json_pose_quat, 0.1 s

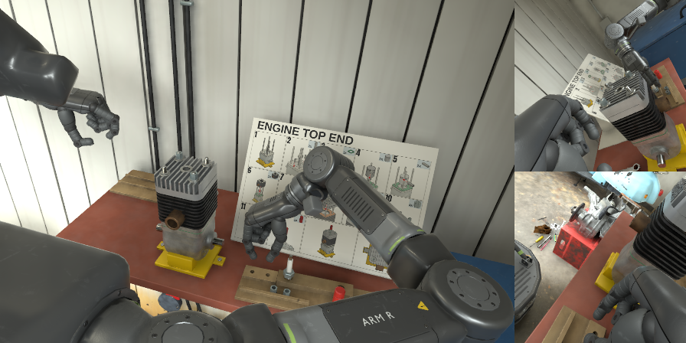R 441 -193 97, -14 -2 -99, -9 100 -1, 8, tips 15 30 124, 16 63 126, 6 44 74, -10 40 66, -22 39 60. L 469 163 262, 11 -36 -93, -29 88 -38, 17, tips 17 -24 106, 17 -69 108, 6 -43 74, -10 -41 66, -22 -39 60. Base. Camera -108 -326 633, 82 23 -52, 30 -95 5
{"right": {"position": [0.441, -0.193, 0.097], "rotation": [0.072, 0.047, -0.996, 0.007], "gripper": 0.008, "thumb": [0.015, 0.030, 0.124], "index": [0.016, 0.063, 0.126], "middle": [0.006, 0.044, 0.074], "ring": [-0.010, 0.040, 0.066], "little": [-0.022, 0.039, 0.060]}, "left": {"position": [0.469, 0.163, 0.262], "rotation": [0.028, -0.156, 0.969, -0.190], "gripper": 0.017, "thumb": [0.017, -0.024, 0.106], "index": [0.017, -0.069, 0.108], "middle": [0.006, -0.043, 0.074], "ring": [-0.010, -0.041, 0.066], "little": [-0.022, -0.039, 0.060]}, "base": [0.000, 0.000, 0.000]}

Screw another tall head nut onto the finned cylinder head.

{"right": {"position": [0.439, -0.215, 0.063], "rotation": [0.081, 0.117, -0.990, 0.012], "thumb": [0.015, 0.031, 0.124], "little": [-0.021, 0.039, 0.059]}, "left": {"rotation": [0.028, -0.155, 0.969, -0.191], "gripper": 0.018, "little": [-0.021, -0.039, 0.060]}}
